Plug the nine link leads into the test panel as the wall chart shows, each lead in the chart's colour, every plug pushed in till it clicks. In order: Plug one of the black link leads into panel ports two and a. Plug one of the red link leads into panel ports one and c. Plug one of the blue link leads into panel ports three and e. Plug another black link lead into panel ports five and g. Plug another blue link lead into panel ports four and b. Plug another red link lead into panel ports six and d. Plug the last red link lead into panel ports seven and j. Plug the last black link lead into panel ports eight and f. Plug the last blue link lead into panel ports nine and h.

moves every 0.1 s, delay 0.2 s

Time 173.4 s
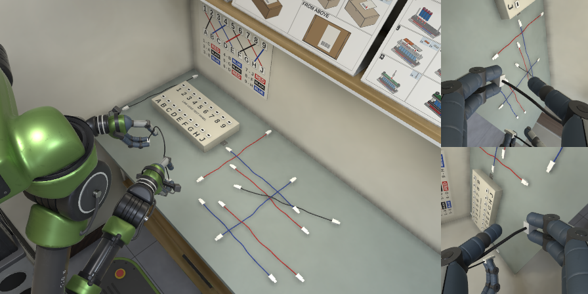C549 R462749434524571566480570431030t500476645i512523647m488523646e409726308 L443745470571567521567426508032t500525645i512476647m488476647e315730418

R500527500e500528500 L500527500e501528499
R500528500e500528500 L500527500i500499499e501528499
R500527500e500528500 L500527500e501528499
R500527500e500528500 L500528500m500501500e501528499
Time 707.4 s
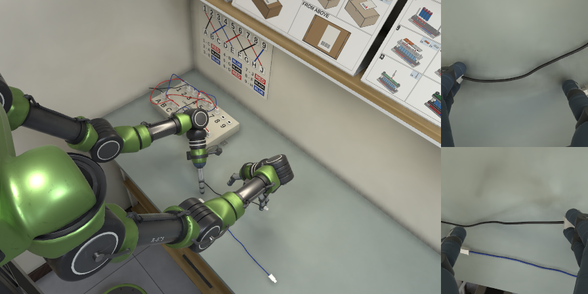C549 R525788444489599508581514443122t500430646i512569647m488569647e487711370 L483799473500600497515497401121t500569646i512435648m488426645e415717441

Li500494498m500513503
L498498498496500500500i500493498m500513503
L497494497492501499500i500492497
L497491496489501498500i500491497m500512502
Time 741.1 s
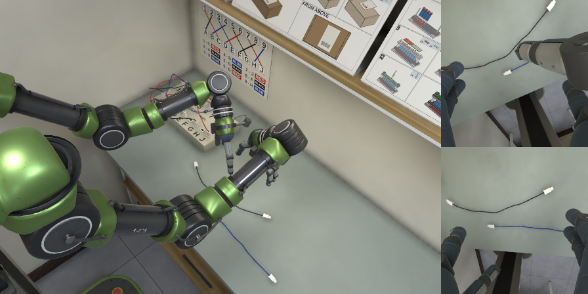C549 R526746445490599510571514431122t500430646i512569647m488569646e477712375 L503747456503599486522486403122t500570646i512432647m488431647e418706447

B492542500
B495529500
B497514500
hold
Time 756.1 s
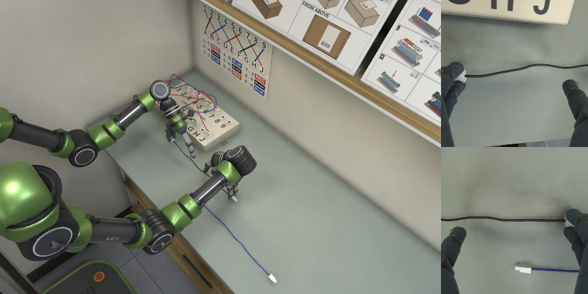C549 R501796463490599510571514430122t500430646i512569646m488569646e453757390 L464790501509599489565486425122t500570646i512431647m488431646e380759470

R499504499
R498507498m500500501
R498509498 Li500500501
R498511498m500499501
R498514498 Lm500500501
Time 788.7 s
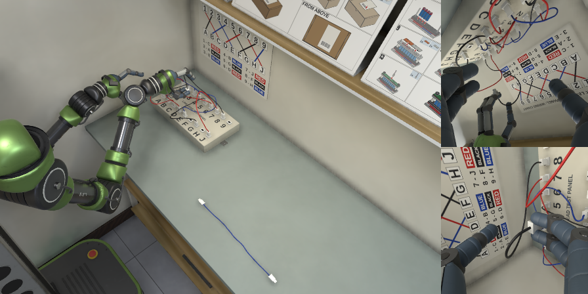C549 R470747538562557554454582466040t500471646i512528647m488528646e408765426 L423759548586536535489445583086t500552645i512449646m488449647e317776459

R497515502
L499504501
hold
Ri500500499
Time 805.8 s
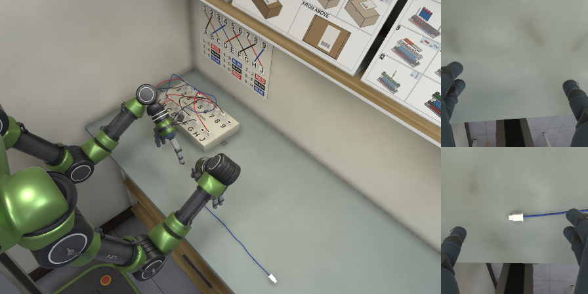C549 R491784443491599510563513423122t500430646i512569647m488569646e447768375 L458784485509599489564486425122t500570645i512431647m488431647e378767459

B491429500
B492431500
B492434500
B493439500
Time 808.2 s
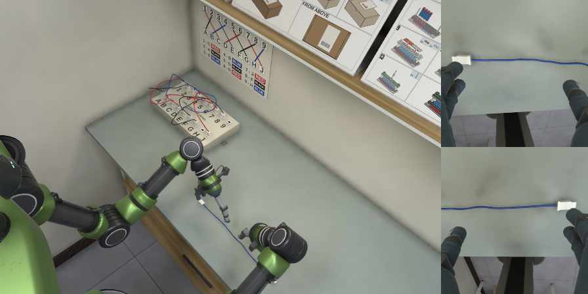C549 R530787388491599510563514423122t500430646i512569647m488569646e487769317 L496787430509599489564486425122t500570645i512431647m488431647e417767400

R501517501 L500517501
R500509500 L499509500
R499506500 L500506499
R499504500 L500504499
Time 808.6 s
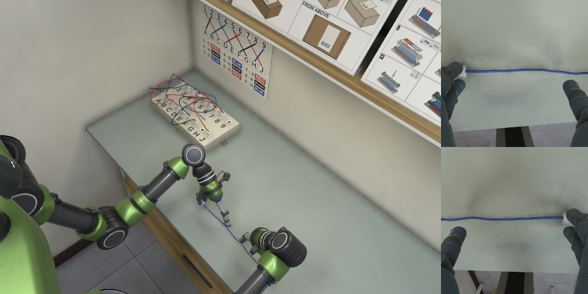C549 R531795389491599510563514423122t500430646i512569647m488569646e486769316 L497795431509599489564486425122t500570645i512431647m488431647e416768399

R499504500 L500504499
Ri500499500 L499504500
Li500502501
hold
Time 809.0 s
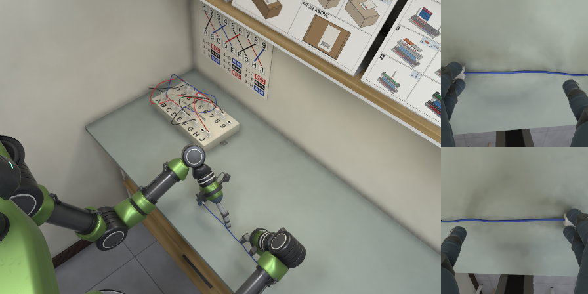C549 R531796389492599510563513423122t500430646i512570646m488569646e485769316 L497796431509599490564487425123t500570645i512430646m488431647e416768399

R500503499
Ri500498501
hold
R500501500i500498501 L499501500
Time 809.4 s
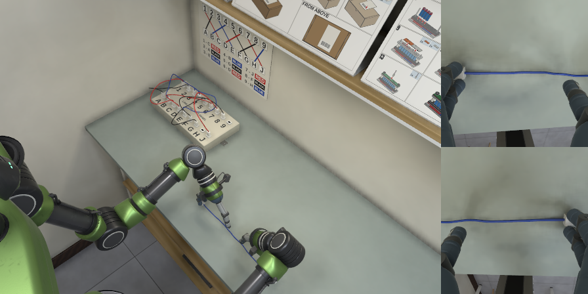C549 R531796389493599510563512423122t500430646i512570646m488569646e485769316 L497796431508599491564488424123t500570645i512430646m488431647e416768399

R500498500 L500498500
R500497500i500498501 L500497500i500502501
R500498500 L500499500
R500500500 L499501500
R499503499 L499503499i500501500
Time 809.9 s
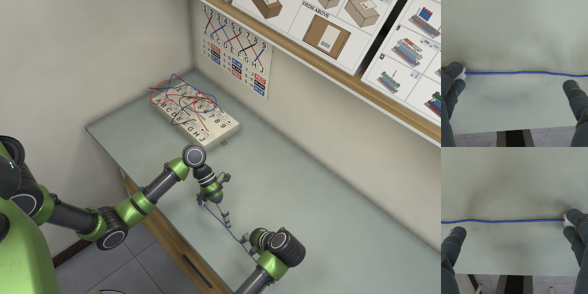C549 R532796389492599510563512423122t500430646i512570646m488569646e485769316 L497796431508599490564487424123t500570645i512431647m488431647e416768399

R499503499i500501500 L499503499i500499499
hold
hold
hold
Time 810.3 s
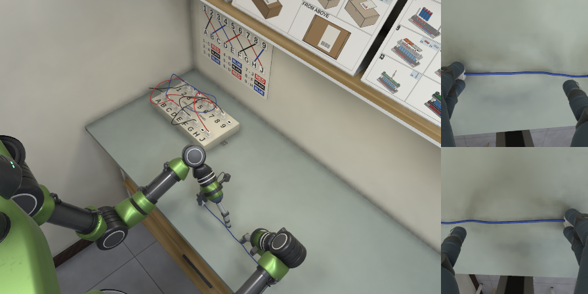C549 R532796390492599510563513423121t500430646i512568647m488569646e485769316 L497796431509599490564486425122t500570645i512432647m488431647e416768399

R499503499 L499503499
R498505499i500500499 L499505499
R498507498 L499507499m500501500
R498510498 L498509499i500500501
R498512498m500500501 L498512499
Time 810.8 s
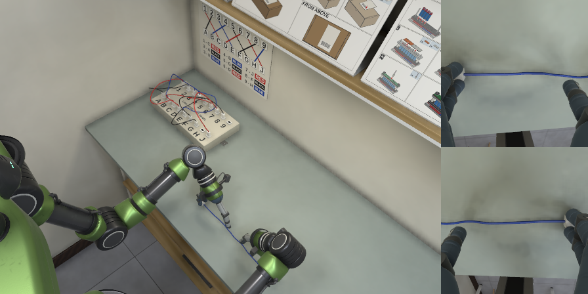C549 R532797389492599510563513423122t500430646i512569646m488569646e485769316 L497797431509599490564487424123t500570645i512431646m488430646e416768399

R498514498i500500501 L498515498
R497516498501500502500m500499501 L498517498i500501501m500502501
R497519497m500498501 L497519498
R498519497i500498501 L497519498i500503501m500503502
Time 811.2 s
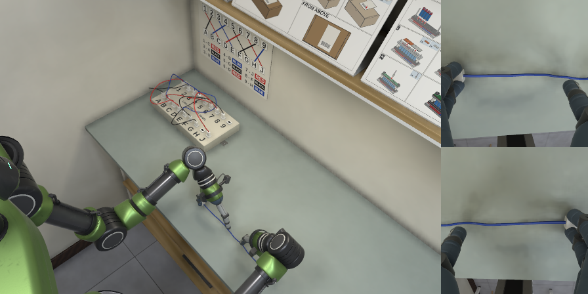C549 R532798389494599509563511423123t500430646i512570645m488571646e485769316 L497798431508599492564488424124t500570645i512429646m488430646e416768398

R498521496i500497502 L496521499
Rm500496502
R498518497 L497518499i500503502m500504502
R499513497m500496502 L497513499i500503502
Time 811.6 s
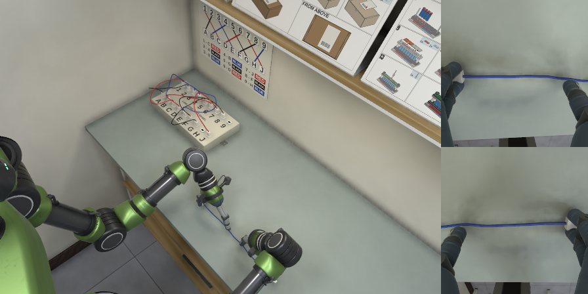C549 R531799389496600507564508424124t500430646i512571646m488571646e485769316 L497799431507600495564491424124t500570645i512430646m488430646e416768398

R499506498i500497501 L498507499m500503503
R500500498 L499501500i500504502
R500495499i500496501m500496502 L499496500
R499492499m500496502 L499492500
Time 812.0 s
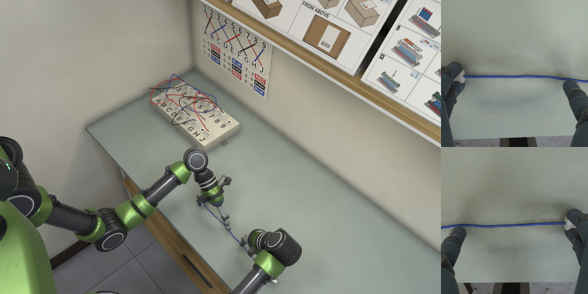C549 R532799389496600507564508423123t500430646i512570646m488570646e485769316 L497799431506600495564492424123t500570645i512430647m488430646e416768398

R499490500m500496502 L500490500m500504501
R499491500i500498501
Li500502500
Rm500499500 L499497499
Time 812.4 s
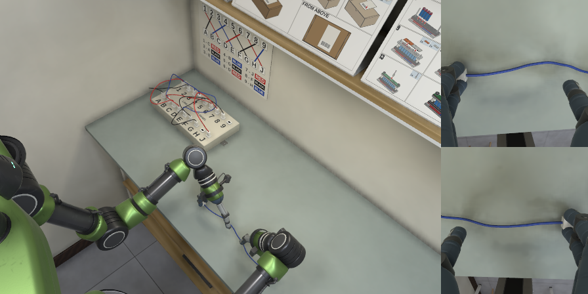C549 R532797389492599510563512423120t500430646i512567647m488567648e485770316 L497797431508599490564488424120t500570645i512433648m488433648e416768399

Ri500501500m500500499 Li500500499m500499499
Ri500502500 Li500499499m500498499
Rm500501499 Li500498499
Ri500502499m500502499 Li500498499m500498499
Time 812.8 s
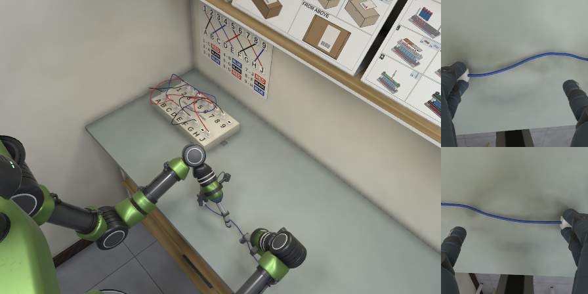C549 R532796389491599511563514423119t500430646i512566648m488566648e486769316 L497796431509599489564486425119t500570645i512434648m488434648e416768399

Ri500502499 Li500498499m500498498
Ri500502499 Lm500498498
Ri500502499m500501500 Lm500498499
Li500499500m500498500
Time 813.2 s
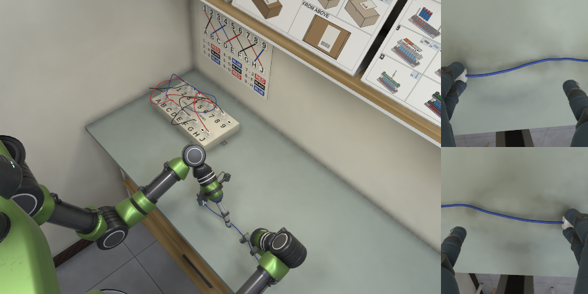C549 R532796390491599511563514423121t500430646i512568647m488568647e486769316 L497796431509599489564486425121t500570645i512432646m488432647e416768399

hold
hold
hold
R499494499 L499494499
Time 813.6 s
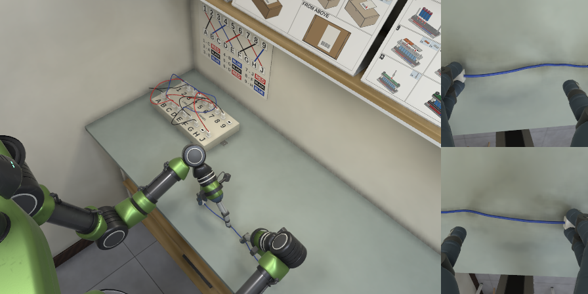C549 R532796390491599511563514423123t500430646i512570646m488570646e486769316 L497796431509599489564486425123t500570645i512430646m488430646e416768399

R499488500 L499488499
R498480501 L501480498
R497477502 L502477497i500501501
R497482502 L502482497m500501501
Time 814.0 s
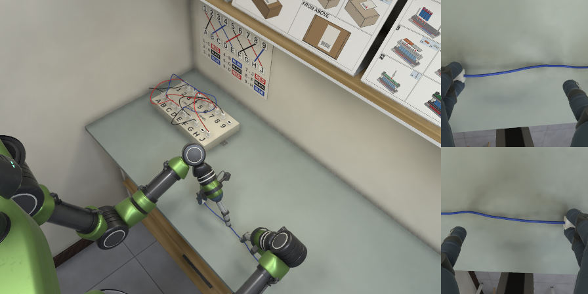C549 R532794390491599511563514423123t500430646i512570646m488570646e486769316 L497794431509599489564486425123t500570645i512430646m488430646e416768399

Rm500499501
hold
L499498499i500501500
R499499499i500499500m500498500 L499499499i500501500
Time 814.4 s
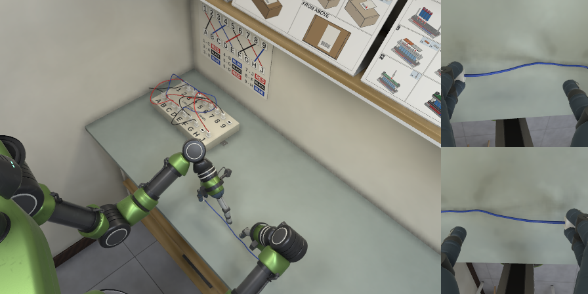C549 R531789390491599511563514423123t500430646i512570646m488570647e487768317 L498789430509599489564486425123t500570645i512430647m488431647e418767400

hold
Li500501500
Lm500500499
Ri500501500 L499500499
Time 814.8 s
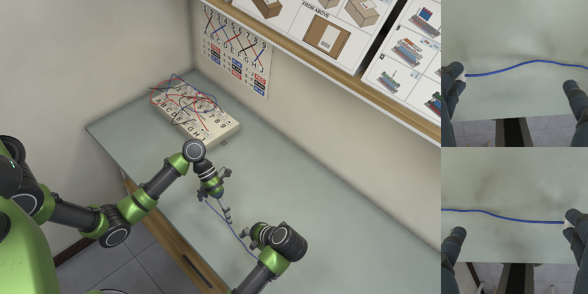C549 R531789390491599511563514423121t500430646i512568647m488568647e487768317 L498788430509599489564486425122t500570645i512431647m488431647e418767400

R499499499
hold
Rm500501500 Lm500499500
hold
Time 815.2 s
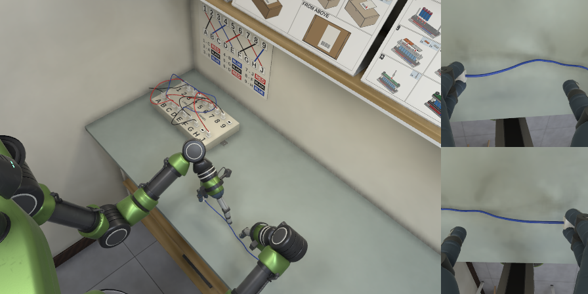C549 R531789390491599511563514423121t500430646i512569647m488568647e487768317 L498789430509599489564486425121t500570645i512432647m488432646e418767400

Li500499500m500499500
Lm500499500
Rm500499500 L499499499
R501491500502503498500 L500491501502497497500
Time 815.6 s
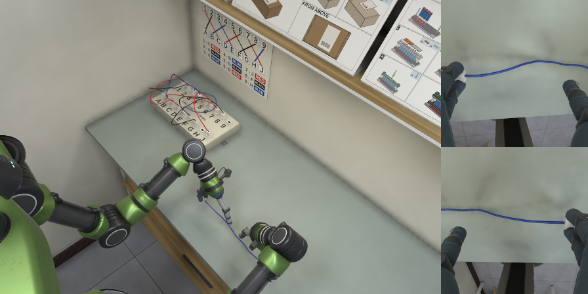C549 R531788390491599511563514423122t500430646i512569647m488569647e487768317 L498789430509599489564486425122t500570645i512431647m488431647e418767400

R503480502505508495500 L501481502504492494500i500501500
R507469507507516493500 L505470507505484491500
R510464512509523494500 L508465511504477490500
R514466517509528496500 L511465517502472490500
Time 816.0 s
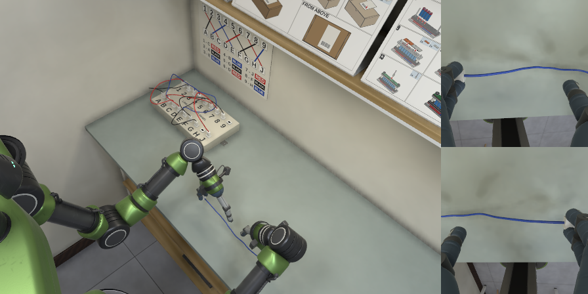C549 R532785391495599514560514421122t500430646i512569647m488569647e487769317 L499785431513599492567485427123t500570645i512431647m488431647e417767399

R517470519510531499500 L513470521499469490500
R518475520510531501500 L513475523496469490500
R519479520511531503500 L512479525495468490500
R518481519512530504500 L510481525494469490500
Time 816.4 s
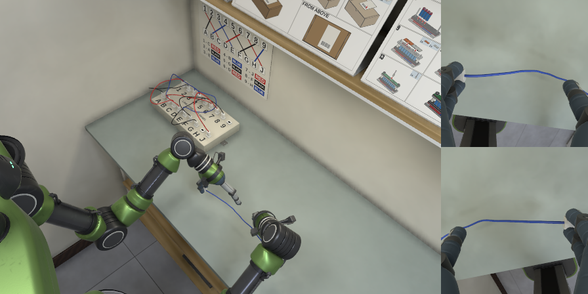C549 R537775396504597523533521408122t500430646i512569647m488569647e486769317 L502775437525597500584478451122t500570645i512431647m488431647e416768399

R518483518513529505500 L508483526493469489500
R518483517514528505500 L506483527492470488500
R518482516515527505500 L505483528492471486500
R515481515515523504500 L503482525493475486500
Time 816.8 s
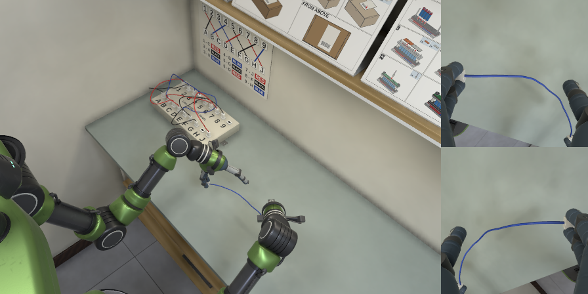C549 R543769403509594533500534406122t500430646i512569647m488569647e485769318 L506769445535594503593466485122t500570645i512431647m488431647e414768399

R512481513514518503500 L502482521495480487500
R507486509510511501500 L501485513498487491500m500501500
R503491505 L500491507499493495500
L500496501500497498500
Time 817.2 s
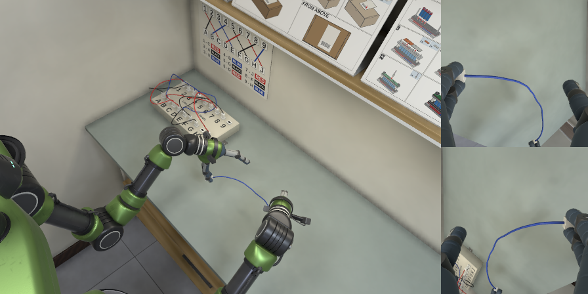C549 R548763408514588545475547416122t500430646i512569647m488569647e484769317 L508763453547588508587452513122t500570645i512431647m488431647e412769398

hold
Ri500501499
Lm500499500
Rt500506500i500501500 Lt500493500m500501500
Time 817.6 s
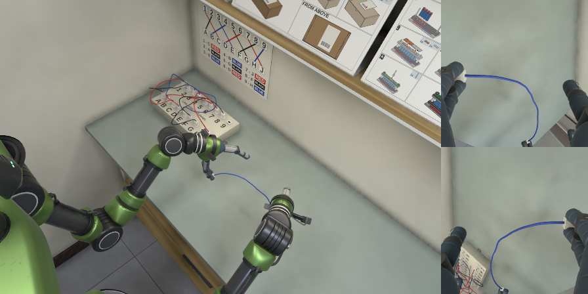C549 R549761409516587547473550418122t500430646i512569647m488569647e484769317 L508762455549586509585450517122t500570645i512431647m488432647e412769398

R499498498t500508501i500498501m500498501 L498499499t500494501i500502500m500502500
Rt500512503i500489503m500489503 L497499499t500487503i500511502m500511502
R500497498t500523504i500478504m500478504 L497498499t500475504i500521504m500521504
Rt500536502i500468503m500468503 Lt500462501i500531503m500531503
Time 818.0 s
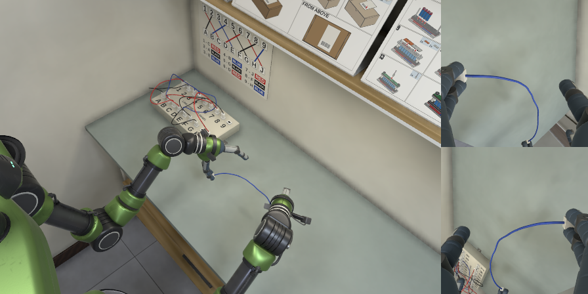C549 R549761409516587547473550418115t500436646i512568647m488568647e484769317 L508762454549586509585450517115t500565646i512432647m488433647e412769398

R500497499t500531500 L499497500i500525502
Rt500525494i500478497m500478497 Lt500475493i500523497m500523497
Rt500492496i500499496m500498496 Lt500518497i500492496m500491496
Rt500479497i500513495m500513495 Lt500532498i500475495m500475495
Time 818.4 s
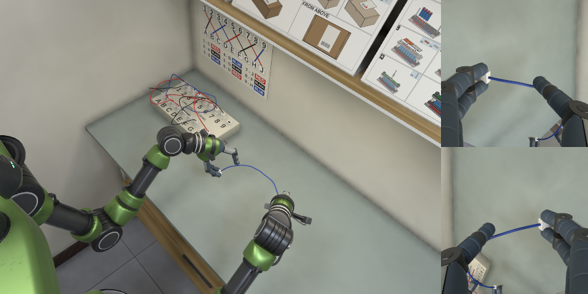C549 R549761409516587547473550418051t500470649i512538650m488538650e484769318 L507761454549586509585450517051t500529648i512461650m488462650e411770398

Rt500469499i500529496m500528496 Lt500532500i500468495m500468495
Rt500477499i500530496m500530496 Li500475495m500475495
Ri500525496m500525496 Li500484496m500484497
Rt500494500i500516497m500516497 Lt500502500i500492498
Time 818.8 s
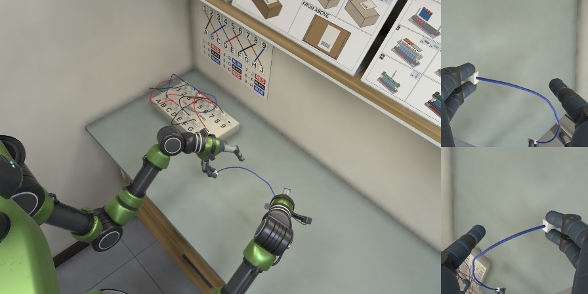C549 R549760409516587547473550418083t500450646i512551646m488551646e484769318 L507761455549586509585450517097t500555646i512441645m488441645e412769398

Rt500505500i500497501m500497501 Lt500495500i500505502m500505502
R499498499t500506500i500492503m500492503 L500498499i500509503m500508503
Rt500505500 Li500509503m500508503
R499497499t500505500m500495502 Lt500495500i500505502
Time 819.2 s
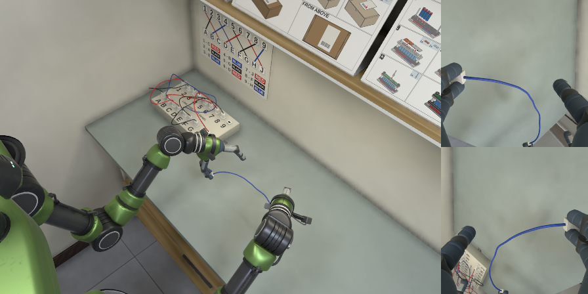C549 R549760409516587547473550418105t500444645i512566644m488567644e484769318 L508761455549586509585450517106t500556645i512433644m488433644e412769398

Rt500507500i500490502m500490502 L499498499t500498500i500504501m500503501
R499497500t500520499i500481502m500481502 L499497499t500492501i500509502m500509502
Rt500532496i500472501m500472501 Lt500480499i500519502m500519502
Rt500531494i500474499m500473499 Lt500467495i500529501m500528501
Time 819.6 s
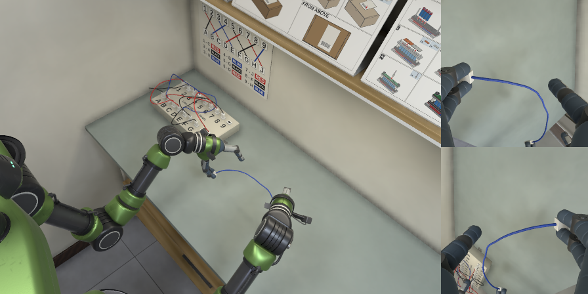C549 R549760409516587547473550418088t500451645i512557647m488557647e485769318 L508761455549586509585450517094t500551645i512440646m488440646e412769398

Rt500486501i500503499m500502499 Lt500468493i500528499m500527499
Rt500475503i500513499m500513499 Lt500514500i500498498m500498498
Ri500519499m500518499 Lt500525503i500487498m500488498
Ri500513499m500513499 Li500482499m500482499
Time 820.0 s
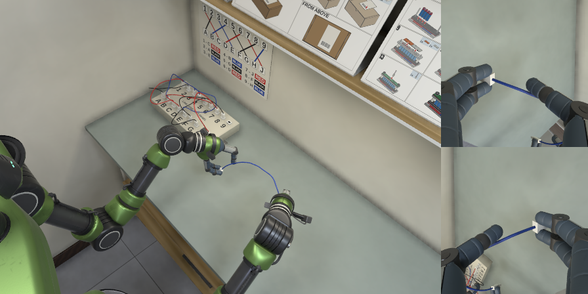C549 R549759409516587547473550418050t500469644i512537647m488537647e485769318 L508760455549586509585450517035t500519641i512468647m488467647e412769399

Ri500508499m500508499 Li500488499m500487499
Rt500504500i500501500m500501500 Lt500494500i500502500m500502500
Ri500499500m500499500 Lt500481498i500516499m500516499
Lt500469494i500527498m500527498
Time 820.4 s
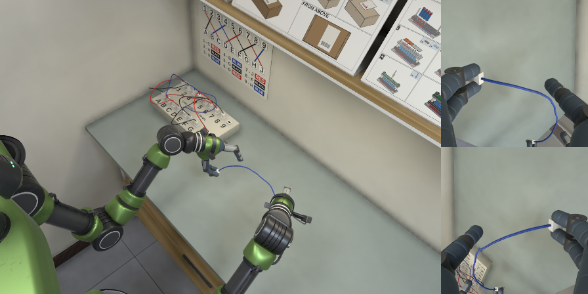C549 R549759409516587547473550418084t500452646i512553646m488553646e485769318 L508760454549586509585450517080t500547645i512450646m488450646e412769399

R499498499t500504500 Lt500464489i500531495m500531495
Rt500505500 L499498499t500508502i500499501m500499501
Rt500500499i500498501m500498501 Li500489503m500489503
R500499499t500507499i500492501m500492501 Li500482503m500481503
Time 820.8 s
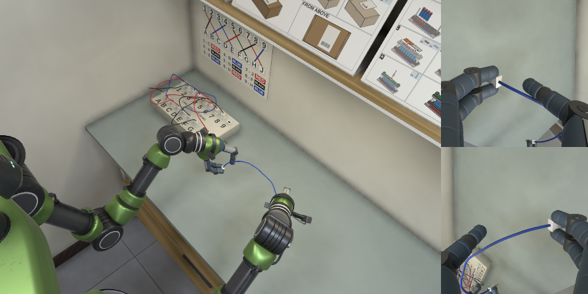C549 R549759409516587547473550418078t500457646i512552646m488552646e485769318 L508760455549586509585450517019t500514639i512477644m488477644e412769399

Rt500519496i500482500m500482500 Li500488501m500487501
Rt500531492i500473498m500473498 Li500492500
Rt500529491i500475497m500475497
Rt500486503i500501500m500501500 Li500499500m500499500
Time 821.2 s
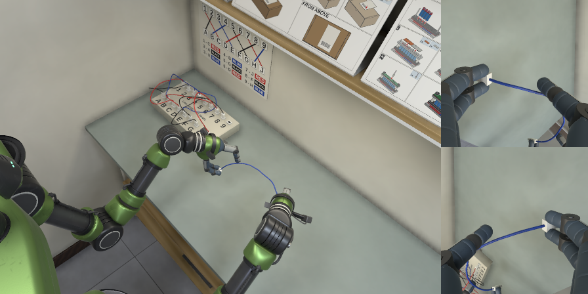C549 R549759409516587547473550418055t500469644i512541647m488541647e485769318 L508760454549586509585450517061t500537646i512460647m488459647e412769399

Ri500511501m500511501 Li500501500m500501500
R499498499i500516501m500516501 Li500503500m500502500
Ri500512500m500511500 L500498500i500504500m500503500
Ri500508500m500507500 Li500504500m500504500
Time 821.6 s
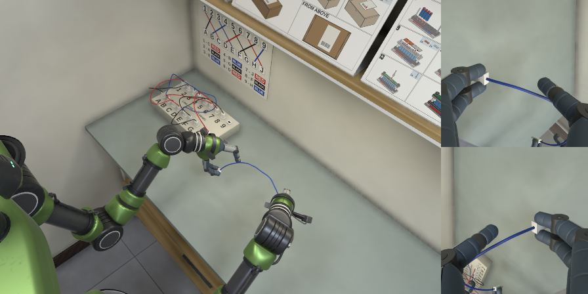C549 R549759409516587547473550418051t500467645i512535646m488535646e485769318 L508760454549586509585450517063t500538646i512457647m488457647e412769399

Li500504500m500504500
Ri500502501m500501501 L499499499i500504500m500504500
Ri500499501m500499501 Li500503499
Ri500498500m500497500 Li500503499
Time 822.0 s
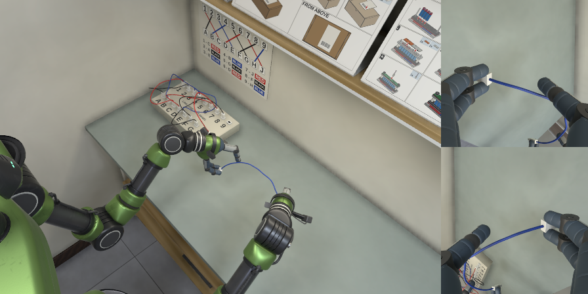C549 R549759409516587547473550418066t500461646i512544646m488544646e485769318 L508760455549586509585450517059t500538646i512461647m488461647e412769399

Ri500497500m500496500 Lm500502499
R499499500i500496500m500496500
Rt500505500i500501500m500501500 Lt500495500i500501500
R499498500 L499498499i500499500m500499500
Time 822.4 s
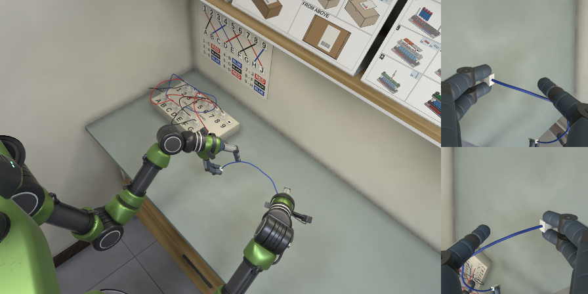C549 R549759409516587547473550418064t500461646i512542647m488542647e485769318 L508760455549586509585450517056t500538646i512464646m488464647e412769399

Rt500505500 Lt500495500
Rt500505500 Lt500495500
Ri500497500m500497500 Lt500493499i500506500m500505500
Rt500513497i500488499m500488499 Lt500482495i500515498m500515498
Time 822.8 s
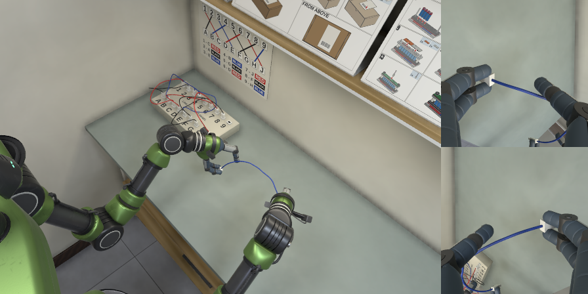C549 R549759409516587547473550418060t500466646i512542647m488543647e485769318 L508759454549586509585450517052t500533646i512464646m488464646e412769399

Rt500524492i500478497m500478497 Lt500472488i500524494m500524494
Rt500531487i500473494m500473494 Lt500470486i500527492m500527492
Rt500527488i500474493m500474493 Lt500512504i500496502m500496502
Rt500481506i500506502m500505502 Lt500524509i500486505m500486505
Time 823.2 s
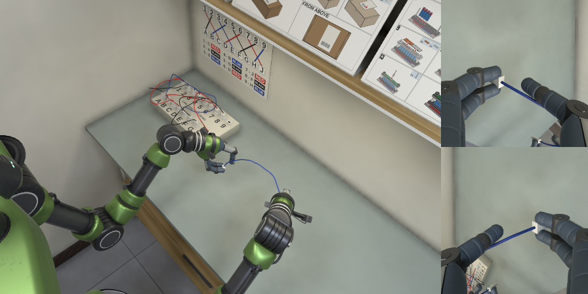C549 R549759409516587547473550418029t500483641i512529645m488529645e485769318 L508759454549586509585450517014t500511639i512480643m488480643e412769399

Rt500470511i500515505m500514505 Lt500530510i500482506m500482506
Rt500464511i500518505m500518505 Lt500512503i500487503m500487503
Rt500486503i500513503m500512503 Lt500502501i500492502m500492502
Rt500499500i500508501m500507501 Lt500497499i500496500
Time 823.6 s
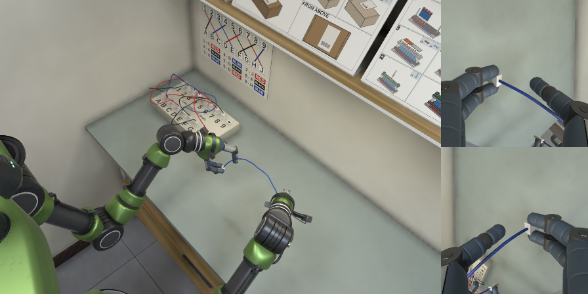C549 R549759409516587547473550418035t500475645i512527646m488527646e485769318 L508759454549586509585450517043t500531646i512471647m488471647e412769399

Li500499500m500499500
Ri500501499m500500499 Li500501499m500501499
R499498499i500499500m500498499 L500498500i500503499m500503499
Rt500501500i500497500m500497499 Li500504499m500504499
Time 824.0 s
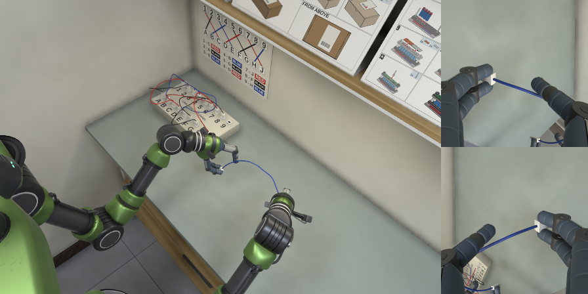C549 R549759409516587547473550418051t500468646i512536648m488536648e485769318 L508759454549586509585450517047t500529645i512465648m488466648e412769399

Ri500496500m500496499 Li500504499m500504499
R500498499i500496499m500495499 L499498499i500504499m500504499
Ri500496499 Li500504499m500504499
Ri500497499m500496499
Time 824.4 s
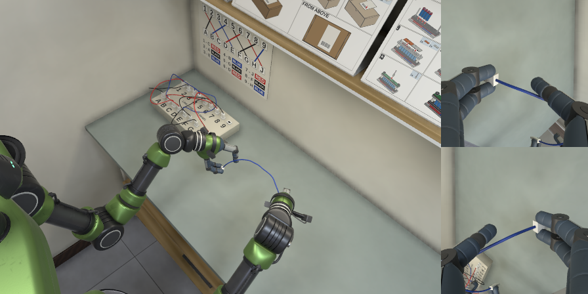C549 R549758409516587547473550418047t500469646i512533648m488533647e485769318 L508759455549586509585450517043t500529645i512469647m488469647e412769399

Li500503499m500503499
Ri500498500m500497500 Li500502500
Lm500501500
Ri500499500
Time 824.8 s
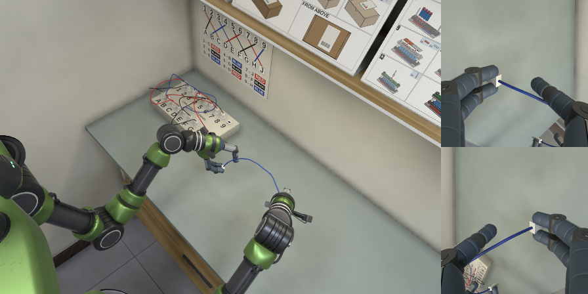C549 R549758409516587547473550418043t500469646i512530646m488530646e485769318 L508759455549586509585450517039t500529645i512473646m488473646e413769399

hold
hold
R498496499503496497500 L499497498502503497500i500499500
R496492498507492493500i500501500 L499494496505506493500m500499500
